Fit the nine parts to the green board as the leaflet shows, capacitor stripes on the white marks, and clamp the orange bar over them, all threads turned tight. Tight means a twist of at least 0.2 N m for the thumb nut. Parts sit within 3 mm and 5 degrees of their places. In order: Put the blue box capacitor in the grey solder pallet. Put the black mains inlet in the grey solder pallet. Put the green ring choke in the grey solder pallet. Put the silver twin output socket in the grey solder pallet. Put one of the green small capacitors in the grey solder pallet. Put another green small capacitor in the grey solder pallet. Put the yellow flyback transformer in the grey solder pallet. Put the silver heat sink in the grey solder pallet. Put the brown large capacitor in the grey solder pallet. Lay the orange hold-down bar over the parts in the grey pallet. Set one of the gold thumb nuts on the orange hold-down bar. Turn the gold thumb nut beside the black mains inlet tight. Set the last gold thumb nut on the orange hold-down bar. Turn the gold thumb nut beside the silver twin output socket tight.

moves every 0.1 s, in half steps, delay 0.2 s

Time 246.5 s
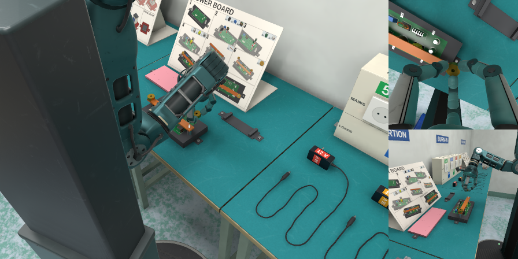C545 R498663426501599511576506435020t500482651i516509651m484509651e467621363

Rt500511495i493494496m509490494
Rt500509496i496495498m506491496
R499500498499500503500i495495497m506491496
R503504501501498511500i495495497m507491496
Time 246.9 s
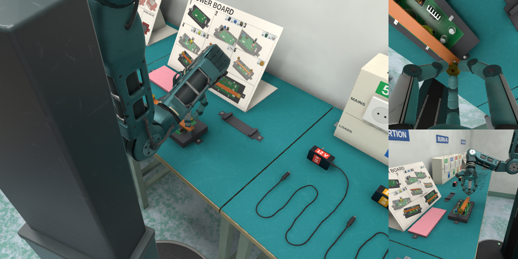C545 R495665426496600502584504445020t500482651i516509651m484509651e470621366

R507508501502500519500i495495497m507491496
R508510503502500514500i495495497m507491496
R503508501i495495497m507491495
R497506499i495495497m507491495
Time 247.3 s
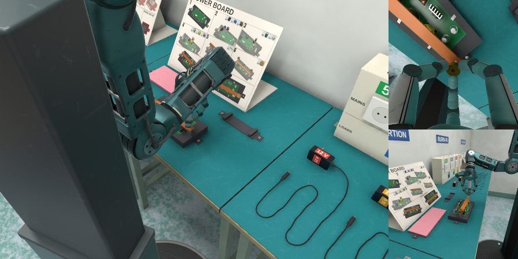C545 R495666426487599503583512446020t500482651i517510651m484509652e472621368

Ri495495497m507491495
Ri494495497m506491496
Ri494495497m506491496
R503500501i494495497m506491496
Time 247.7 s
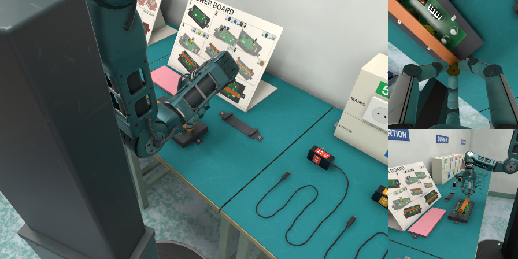C545 R495667426487599503583513446020t500482651i517510651m484509651e472621368

Ri494495497m506491496
Ri494495497m506491496
Ri494495497m506491496
Ri494495497m506491496
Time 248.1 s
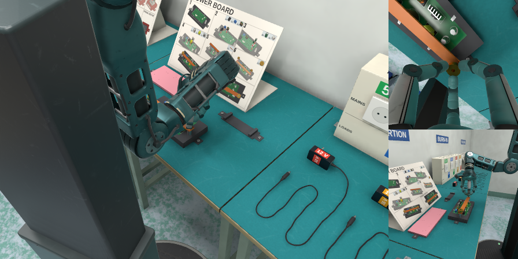C545 R495667426487599503583513446020t500482651i517510651m484509651e472621368

R500502500501500497500i494495497m506491496
R501504502i494495497m506491496
R500504500i494495497m506491496
R500506500i494495497m506491496
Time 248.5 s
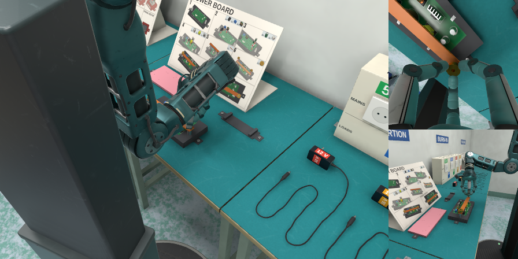C545 R495667426488599504583512446020t500482651i517510651m484509651e471621368

R500510500i494495497m506491496
R500510500i494495497m506491496
Ri494495497m507491496
Ri495495497m507491496
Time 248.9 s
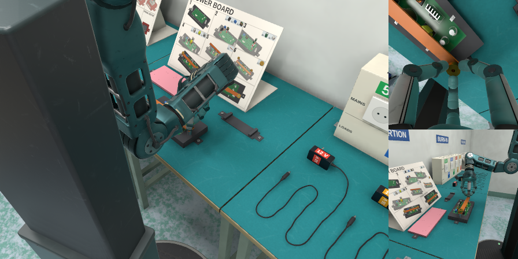C545 R495669426488599504583512446020t500482651i517510651m484509651e471621368

Ri495495497m507491495
Ri495495497m507491495
Ri495495497m507491495
Rt500510495i493494496m509490494
R501500502t500512495i490492495m511488493
R501502502t500512494i490492494m511488492
R501504502t500510495i493493496m509489494
Rt500511495i491493495m511488493
R500502500500518500500t499512495i490492495m511488493
R500502500499552498500i491492495m511488493
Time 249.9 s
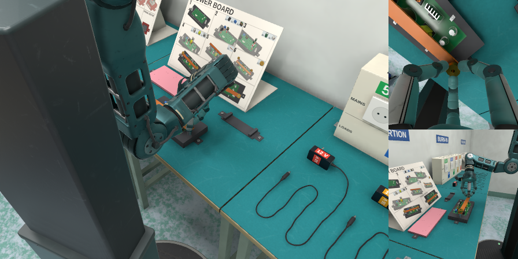C545 R495670426488599504583512446020t500482651i516509651m484509651e471621367

R500502500499580498500i491492495m511488493
R499502498500590500500t499512494i491492495m511487493
R500502500500576500500i491492495m511487493
R500502500500542500500i491492495m511487493
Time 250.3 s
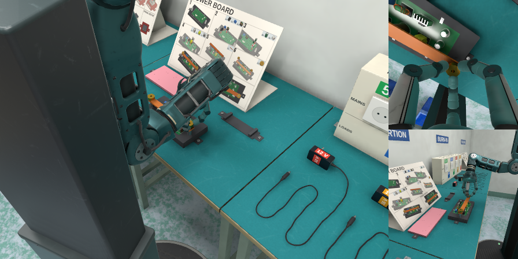C545 R495670426491599507556511418020t500482651i516509651m484509651e463621359

Ri491492495m511488493
Ri491492495m511488493
Ri491492495m511487493
R500500500i491492495m511487493
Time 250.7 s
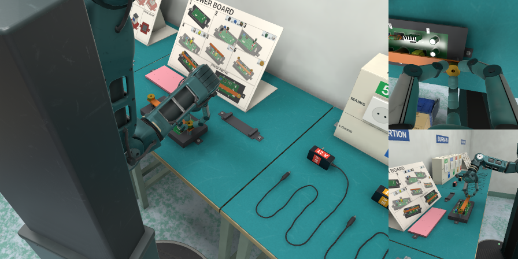C545 R495670426493599510532512406020t500482651i516509651m484509651e460620356

R500496500i491493495m511487493
R501494502t499510495i493494496m509489494
Rt499509496i496496498m507490496
Rt499510496i494495497m508489495
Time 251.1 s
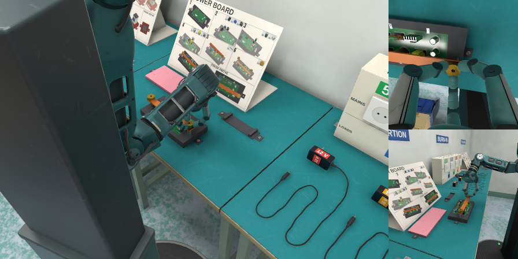C545 R495669426493599510532511406020t500482651i516509651m484509651e460620356

Rt499511495i492493496m510488493
Rt499512494i490492494m512487491
R502498499t500507497i494496497m507493496
Rt500501500i499500500m500499500
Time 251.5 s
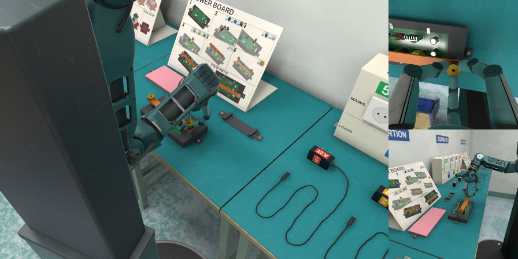C545 R495669426493599510532512406020t500482651i516509651m484509652e460620356

Rt500499500i501501500m499501500
Rt500498500i502501500m499501500
Ri502501500m499501500
R500500500t500497500i503502500m498501500
Rt500493500i506503500m494503500
Rt500493500
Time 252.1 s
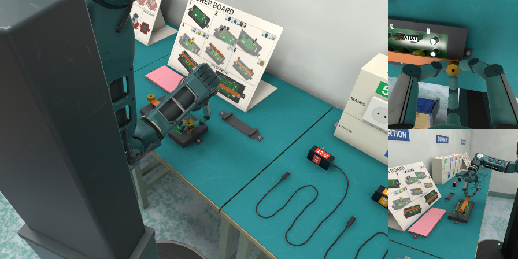C545 R496669426493599510532512406025t500480652i519511652m481511652e460620356

Ri504502501
Rt500497501m498501500
hold
hold
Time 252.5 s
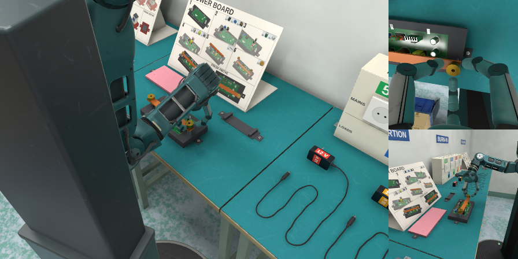C545 R495669426493599510532512406039t500472652i524514652m476514652e460620356

R491504522489498492500i501500500
R479506541480498485500
R470504521484496490500
R469502486
R481500460500496500500
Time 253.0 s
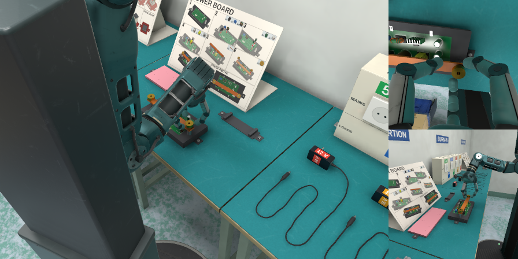C545 R493670431499600501534501406040t500471653i525514652m476514652e465621358

R494500445500496500500
R513502448i492495498
R533500467500498500500i492495498
R546500494500496500500i498499499
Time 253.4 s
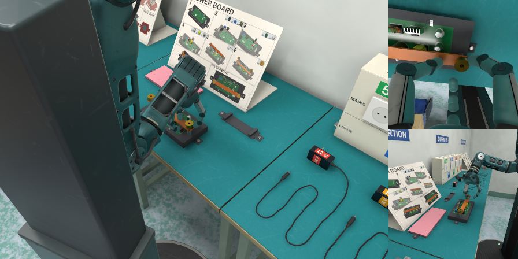C545 R491670423500600500537500407043t500471653i528516653m476514652e460619352

R548502517500496500500
R548502535499498498500t500506498i501501500
R530500541498498501500t500509497
R502498541500498500500
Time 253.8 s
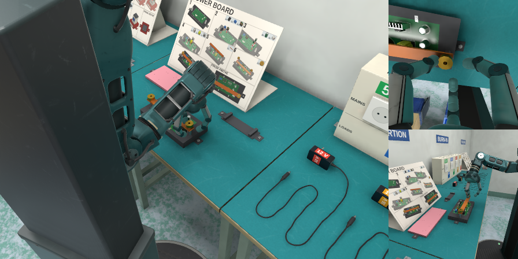C545 R498670423500600501539501408044t500465654i524514652m476514652e463621359

R476498538t500501500
R456498528t500499501
R449500518
R455502495m509495498
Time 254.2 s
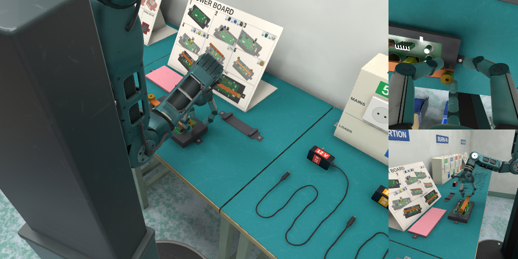C545 R498670430499600499540500409045t500472652i525514652m468519654e466621361

R467502472m503498500
R486500456m501500500
R500502443i497498500m499501500
R514502449i492495499
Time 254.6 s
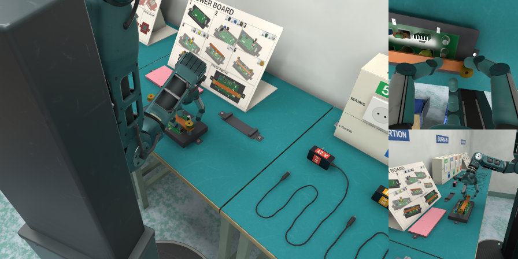C545 R490670429501600501540500409044t500471653i531518653m476514652e463620355

R532500469i493496499
R544500495i498499499
R548502517
R548502535i501501500
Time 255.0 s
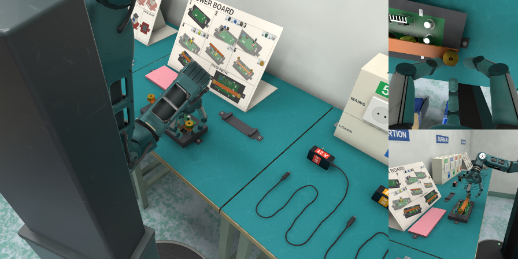C545 R494670420499600501540501409042t500469653i524514653m475514652e460620355

R530502541t500509497
R502498541t500506498
R476498538t500501500
R456498529
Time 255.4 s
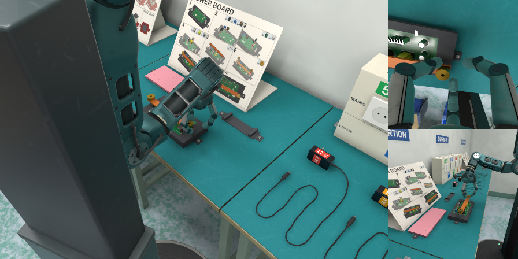C545 R501670427499600500540500408040t500472652i525514652m475514652e466621361

R450498517m507496498
R455500495t500499500m509495498
R467502472m503498499
R486500456
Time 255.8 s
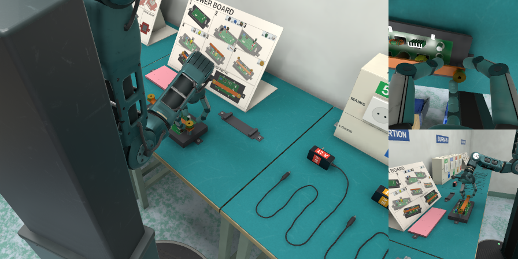C545 R493670431500600500540500408041t500472652i525514652m474515652e465621358

R500502443m499501500
R515502451i492495498
R532500469i493496498
R544500495i498499499
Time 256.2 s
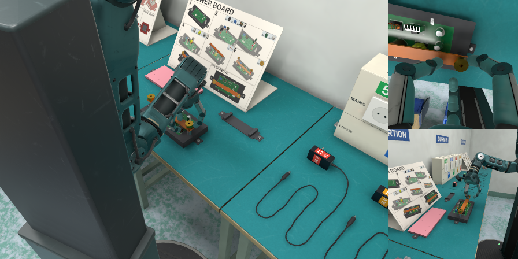C545 R491670423500600500540501408042t500471652i528516653m476514652e460619353

R547502515
R545502534t500505499i501501501
R530502541t500510498
R503500543
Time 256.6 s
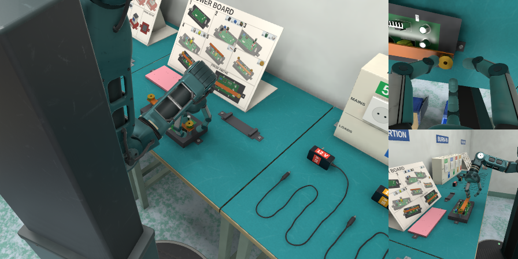C545 R498670423500600501541501409044t500465654i524514652m475514652e463621359

R477498540t500501500
R456498528m502499500
R450500517m508495499
R455502495t500499500m509495498
